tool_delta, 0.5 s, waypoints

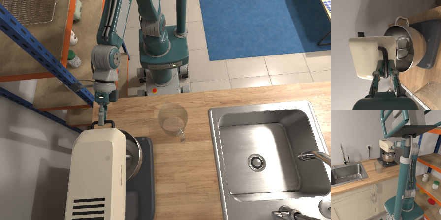R -242 575 181, -16 52 -84, -4 84 53, 11. Base. Camera 1775, -6 93 35, 100 7 0

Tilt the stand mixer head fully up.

R503462489500500501489 B500500501
